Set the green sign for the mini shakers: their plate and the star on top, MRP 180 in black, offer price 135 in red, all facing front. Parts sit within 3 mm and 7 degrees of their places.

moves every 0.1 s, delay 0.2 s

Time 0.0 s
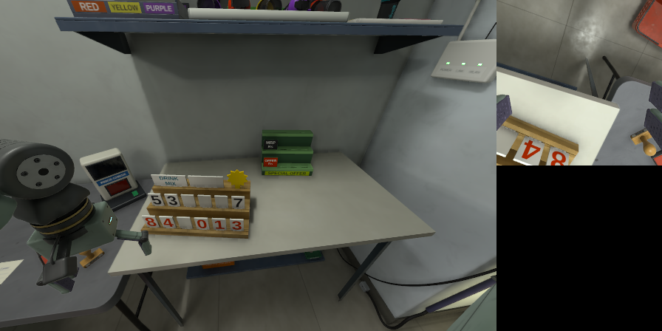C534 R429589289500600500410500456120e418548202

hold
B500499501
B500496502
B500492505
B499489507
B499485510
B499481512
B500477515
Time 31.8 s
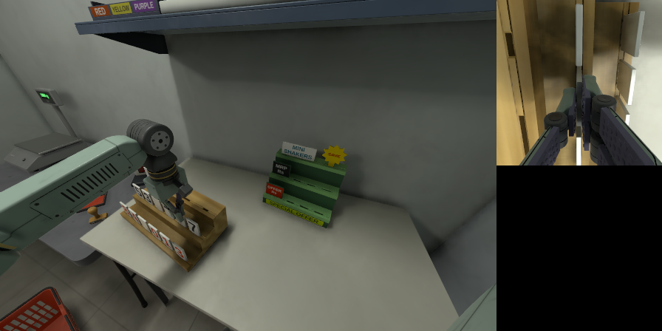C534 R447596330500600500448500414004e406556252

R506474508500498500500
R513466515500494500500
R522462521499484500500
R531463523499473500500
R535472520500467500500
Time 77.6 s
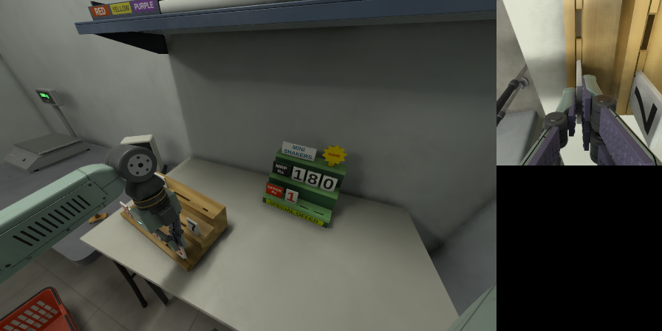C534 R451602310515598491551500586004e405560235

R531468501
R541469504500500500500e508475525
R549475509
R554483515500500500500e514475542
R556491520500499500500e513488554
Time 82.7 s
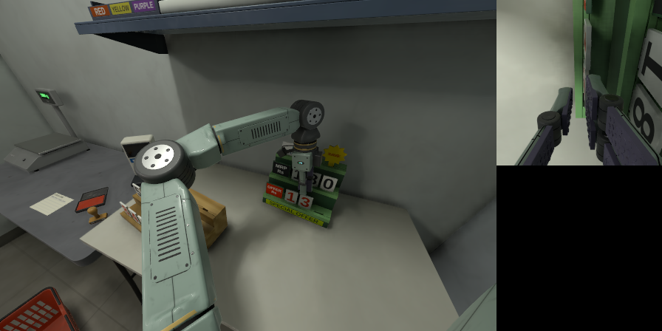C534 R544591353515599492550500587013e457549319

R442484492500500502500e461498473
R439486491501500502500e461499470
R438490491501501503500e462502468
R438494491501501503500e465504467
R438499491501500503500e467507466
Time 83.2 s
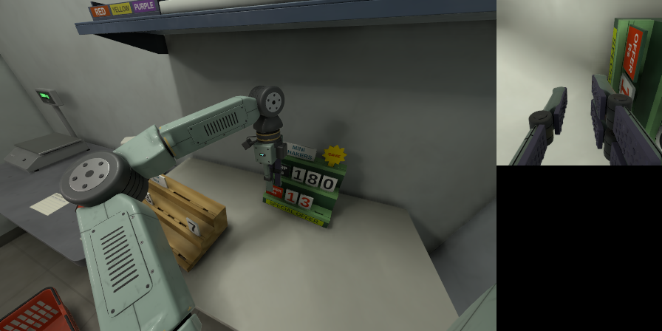C534 R514582348513599494550499587024e437548305

R436502491501500503500e467510464
R436505490501501503500e471500457
R438506490501501504500e476495455
R436504490501500504500e479500457
R438502491501500503500e484494456
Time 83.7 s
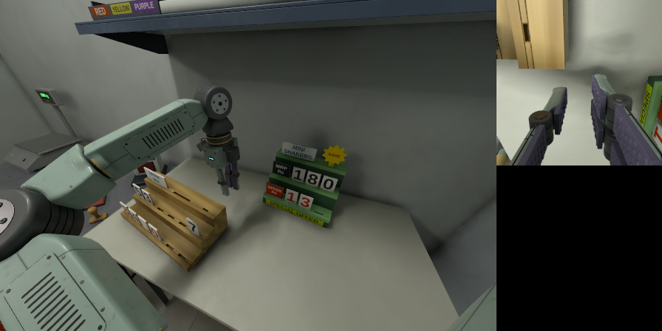C534 R480583343508600496551499586024e419550284

R436503491501500503500e486496457
R438505490501501503500
R439511491501501503500e489507465
R439516492501500503500e493500464
R441519491501500503500e494503468
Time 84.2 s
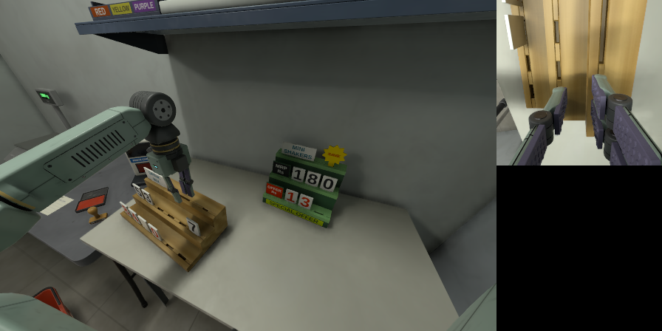C534 R447585337503600498552500586024e410550261

R445521491501500502500
R456522494
R467521496
R480517497
R491512499
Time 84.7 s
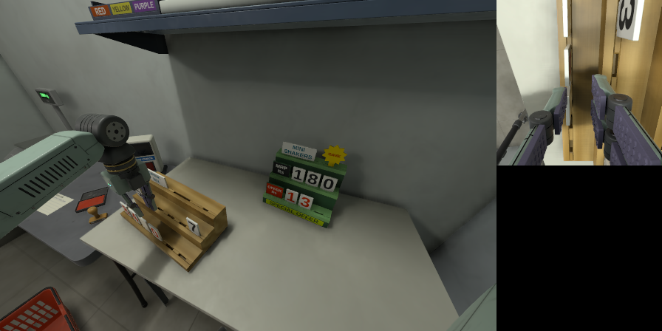C534 R419596333501600500552500586024e406555246

R497506500
hold
hold
hold
R500504501
R500509501
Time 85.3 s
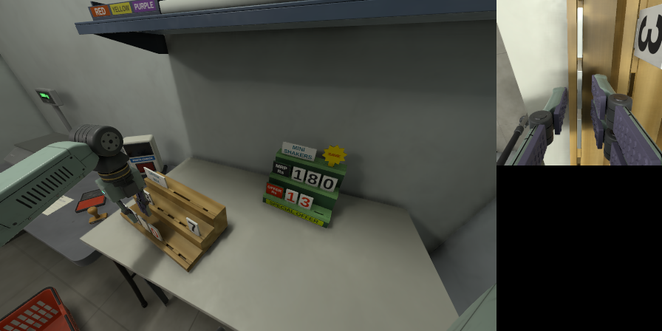C534 R415600332500600500552500586024e405558244

R500512500
R500513500
R500512500
R500509500
R499505500
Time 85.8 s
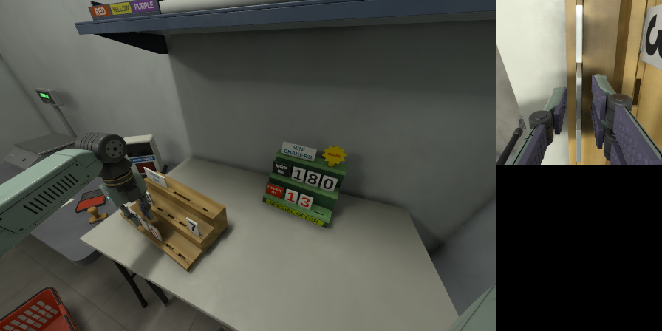C534 R415605332500600500552500586024e405560244

hold
R500500500
R500500500500500500476
hold
R500500500
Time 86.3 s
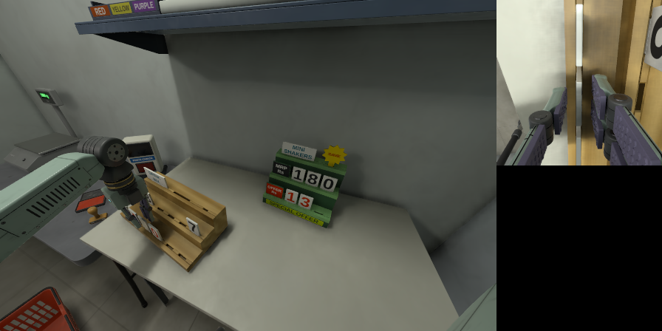C534 R415607332500600500552500586024e404561244

hold
hold
hold
hold
hold
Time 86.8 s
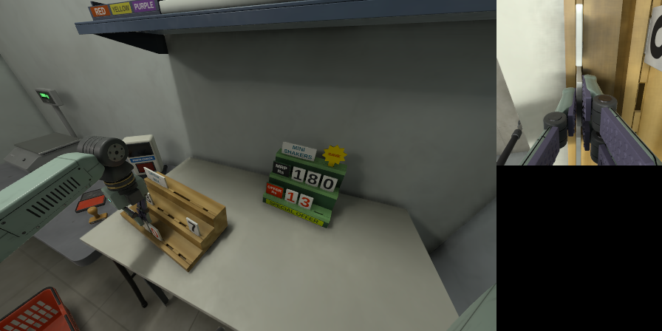C534 R415607332500600500552500586004e404561244

hold
hold
hold
hold
R500495500
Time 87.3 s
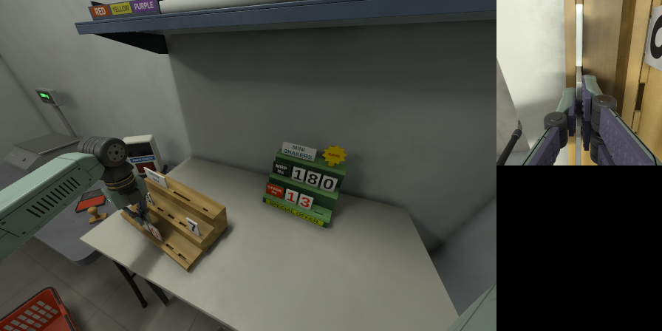C534 R415607332500600500552500586004e404561244

R500490500
R500485500
R502481502
R506474508500502500500
R512467514500504500500
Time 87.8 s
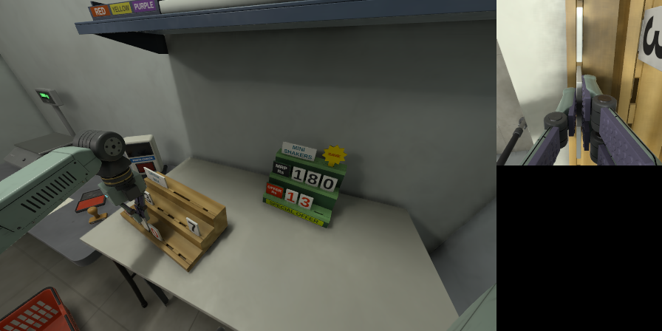C534 R415602332500600500552500586004e405559244

R524462519500508500500
R535461520500514500500
R546467515500523500500e510487531
R555474509500530500500
R555485503499534500500
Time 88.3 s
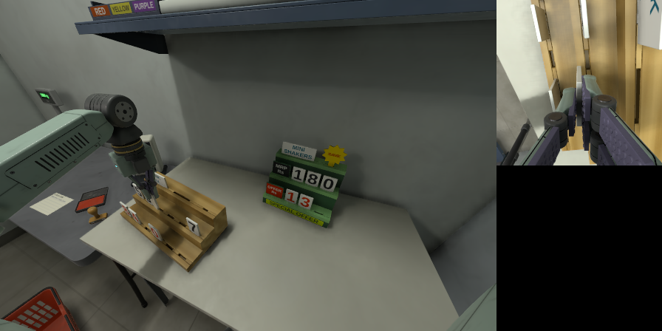C534 R427584341500600500565500576004e409550255

R555490500499537499500
R554495497499538499500e508493517
R555498495499539499500e511489518
R555499493499538499500
R555500493499538499500
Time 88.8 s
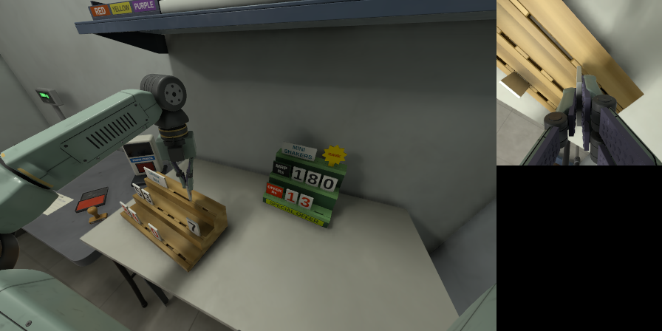C534 R457577342499600499598501519004e413546268

R553501493499538499500
R554501492499539500500
R554502492499538500500
R554502492499538500500
R554502492499538500500
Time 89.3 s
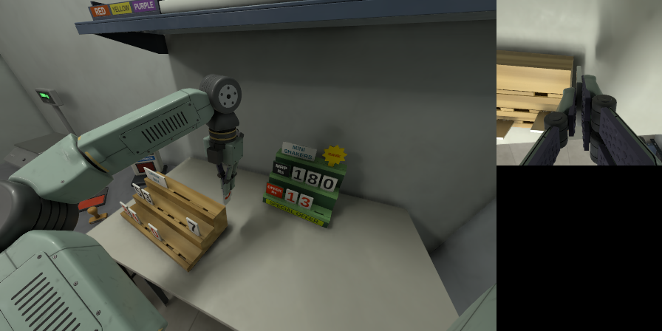C534 R486577338498600498586501449004e420545283

R553503493500537500500
R554503494500538499500e534500534
R555504495499538499500e537492528
R555505496500538500500e540494528
R554506498501538500500e543502530
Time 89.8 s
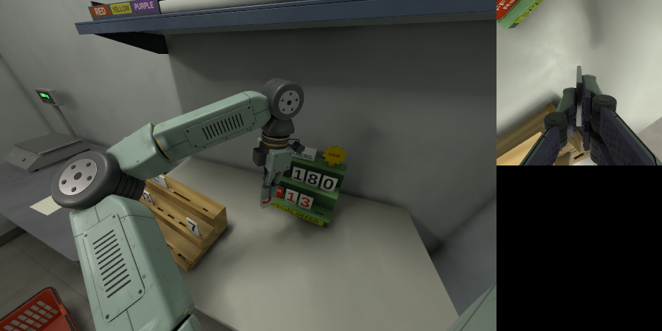C534 R516578335496600499531500405004e436546303

R557508503500537500500
R558512508500533500500
R556517515500527500500
R549521521501520499500
R539524524501512499500
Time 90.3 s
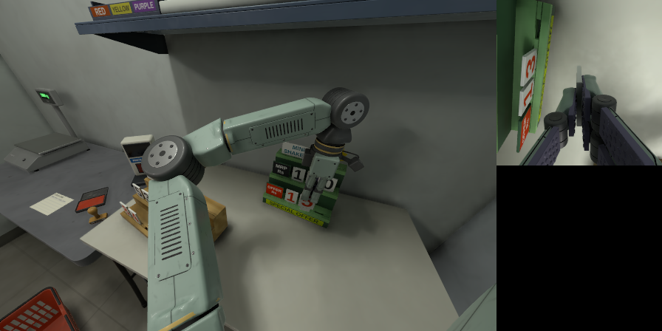C534 R546583336494600501465499406004e461546320

R526524522501506499500
R514520515
R505514508
R500507503
hold
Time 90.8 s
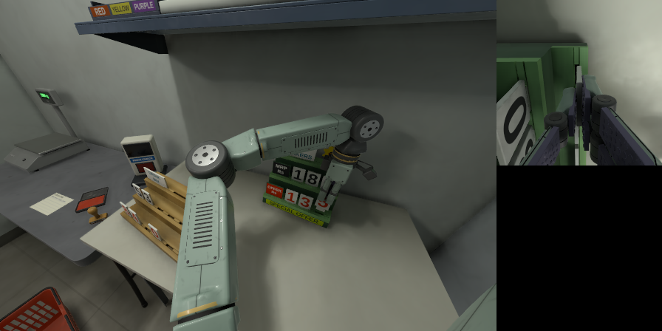C534 R562595346495600502450500413004e478553327

hold
hold
R500502501
R500505501
R500508500
R500508500
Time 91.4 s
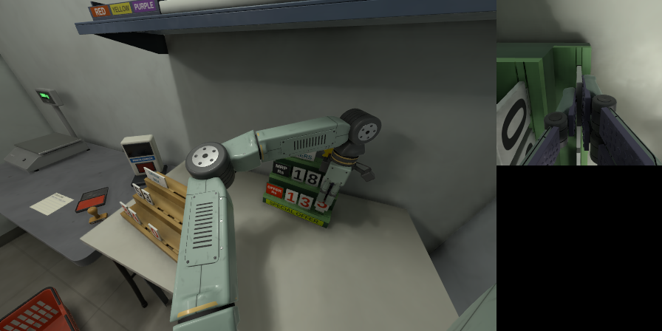C534 R562596347496600503451500413004e478554327

R500505500
R501504499
R500505500499500499500
R498506501498500497500
R498505502498500496500
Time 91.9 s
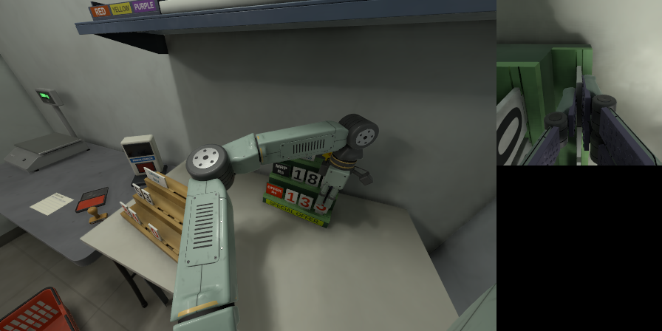C534 R562599347496600503451500413004e478555328

R498504501
R499503501
R500501500500500500500
R500500500
hold
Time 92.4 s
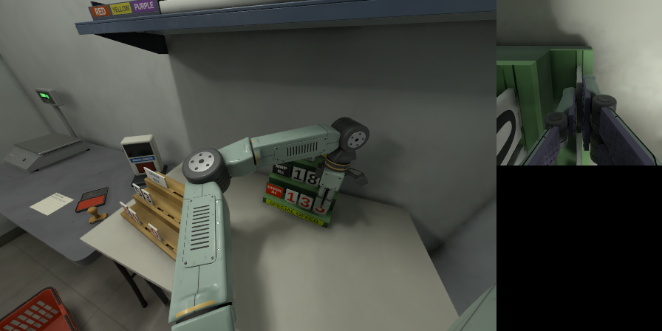C534 R561602347500600500451500413004e475558328

R500500500500500500510
R500500500500500500507
hold
hold
hold
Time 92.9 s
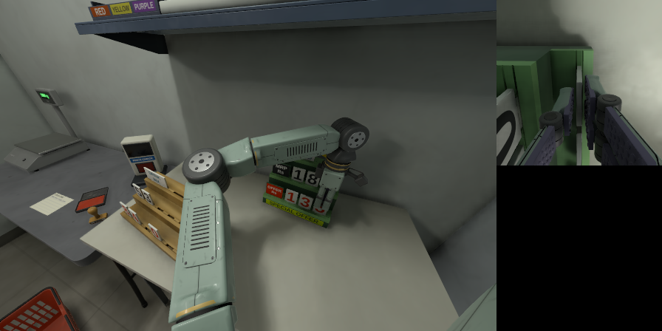C534 R561602347500600500451500413013e475558328

hold
R500495500
R500489500
R499480499
R497474497
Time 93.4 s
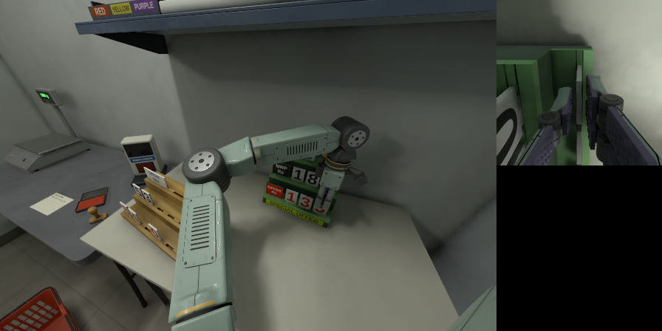C534 R561600347500600500451500413013e475558328

R490472494
R480475491500500500537
R468483493
R458488498e462492486
R448495504e454492480
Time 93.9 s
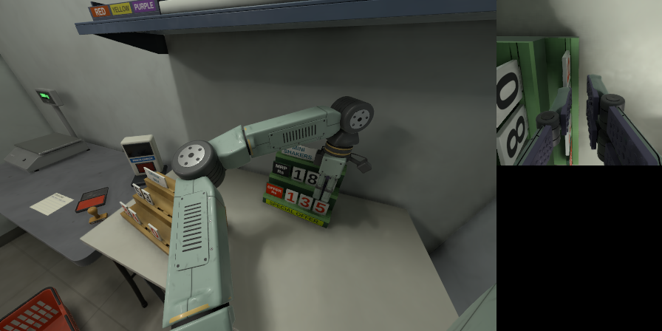C534 R555588344500600501451501413018e472552325

R443501507e453499479
R442504509
R446505509e458503476
R454507508e466495475
R464506507e475497480
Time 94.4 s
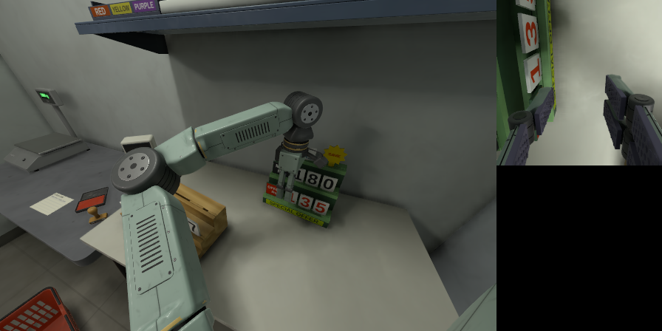C534 R527586346500600501451501413050e448551315

R477505505
R485504504
R493501502
hold
hold
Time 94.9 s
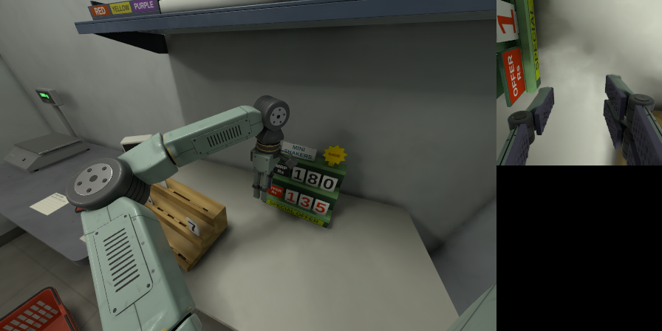C534 R512589349500600500451500413050e436551306

hold
hold
hold
hold
hold
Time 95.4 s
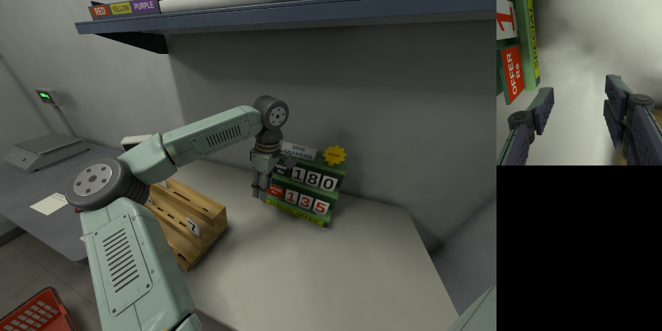C534 R512589349500600500451500413050e436551306

hold
hold
hold
hold
hold
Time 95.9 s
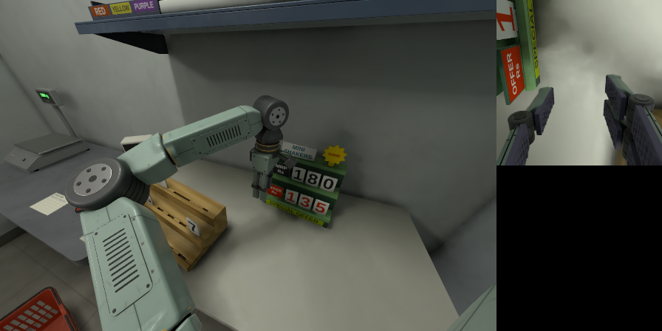C534 R512589349500600500451500413050e436551306

done
